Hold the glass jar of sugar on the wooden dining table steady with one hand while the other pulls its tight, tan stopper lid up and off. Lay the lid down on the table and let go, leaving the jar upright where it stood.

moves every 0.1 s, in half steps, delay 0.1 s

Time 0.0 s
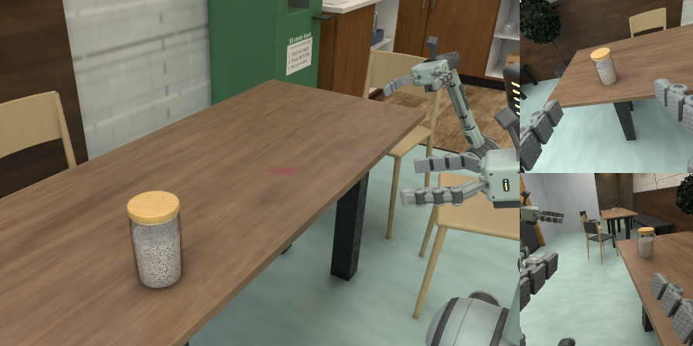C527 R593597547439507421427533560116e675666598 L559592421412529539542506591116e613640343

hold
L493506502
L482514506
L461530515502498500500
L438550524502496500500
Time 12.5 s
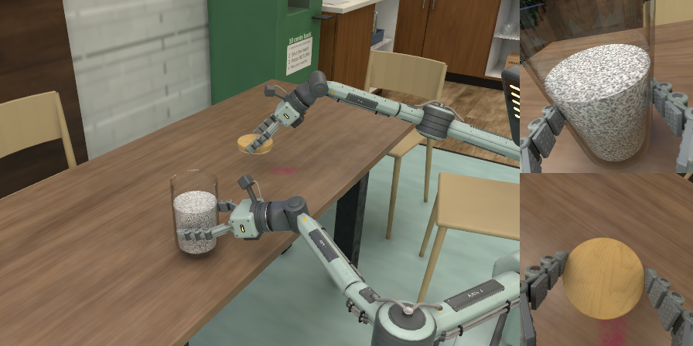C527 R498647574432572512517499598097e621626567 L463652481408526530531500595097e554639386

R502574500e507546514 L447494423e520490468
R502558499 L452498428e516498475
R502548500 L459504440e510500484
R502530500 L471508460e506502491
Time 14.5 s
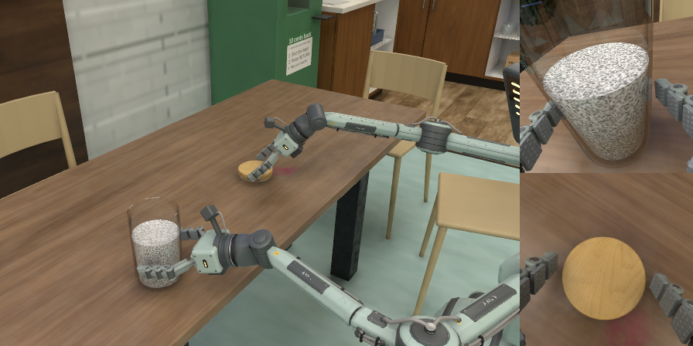C527 R498666574432572513519499598116e623639572 L448657460408526529530500595116e560639378

R502486499 L516494496
R509468498 L533488490
R524446496 L561478480
R539430493 L583468473
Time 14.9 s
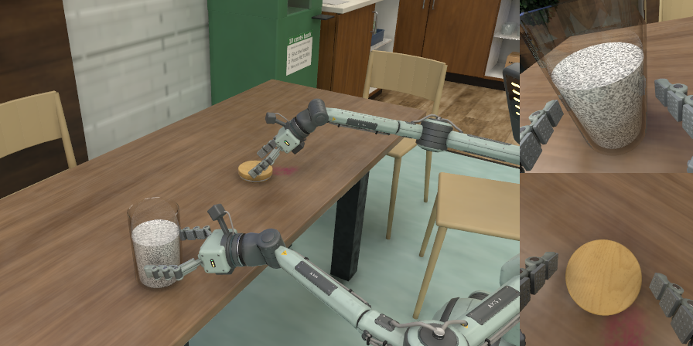C527 R500662574432572513519499598116e624638572 L453655458408526529530500595116e562638375

R551428492 L590458471
R554436491 L585456474
R545452493 L564462481
R531468493 L540474487
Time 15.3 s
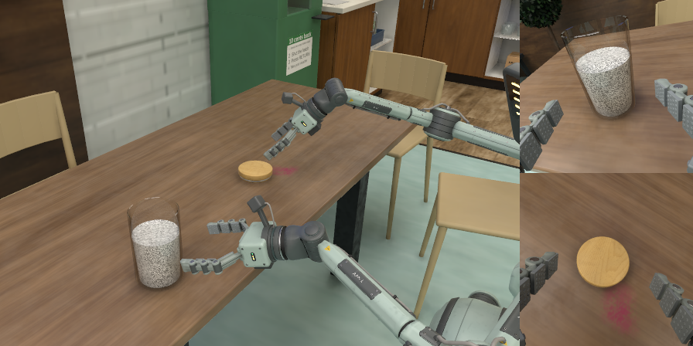C527 R511647572431571514519499598116e630632579 L472646452408525529530500595116e573636363

R515488498 L517488496
R504498499
L500500502
L500500500
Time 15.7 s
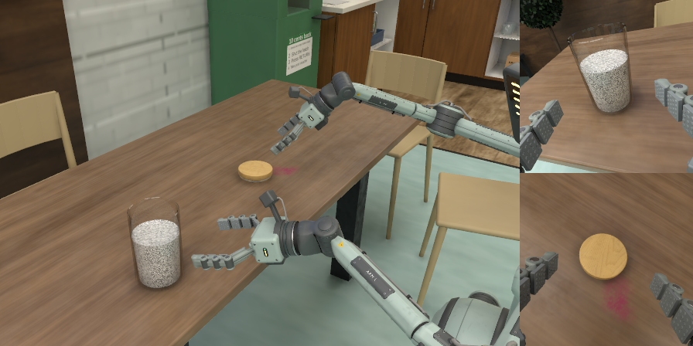C527 R514644571432572513519499598116e633631582 L476643451408526529530500595116e576636360

hold
hold
hold
hold
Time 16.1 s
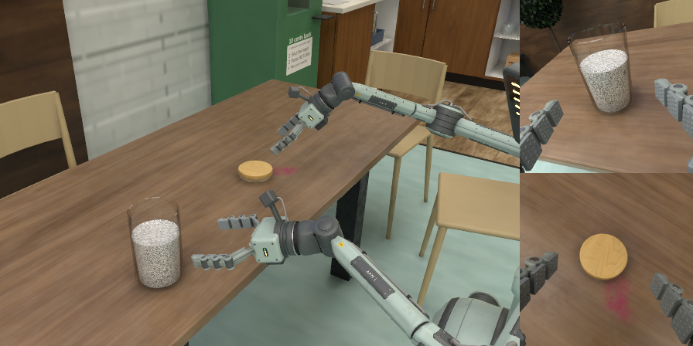C527 R514644571432572513519499598116e633631581 L476643451408526529530500595116e576636360

hold
hold
hold
hold
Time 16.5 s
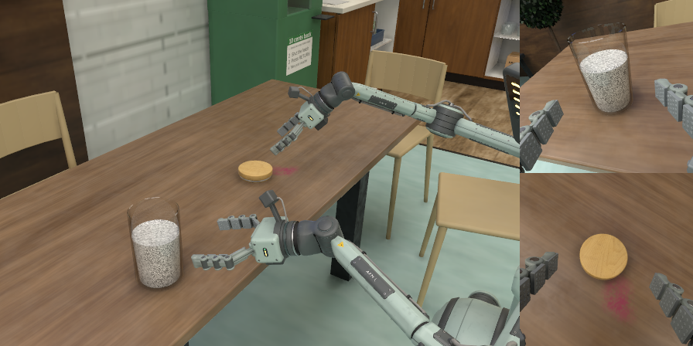C527 R514644571432572513519499598116e633631581 L476643451408526529530500595116e576636360

hold
hold
hold
hold
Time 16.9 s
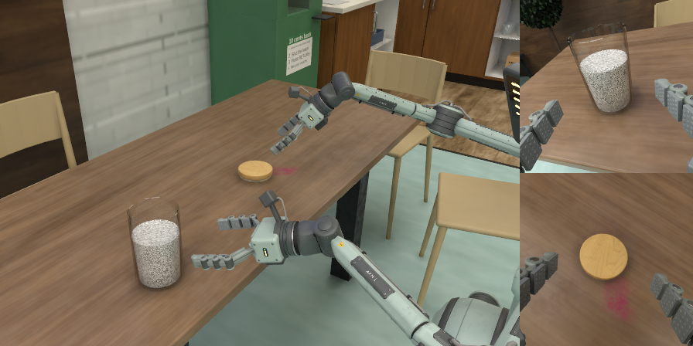C527 R514644571432572513519499598116e633631581 L476643451408526529530500595116e576636360

done
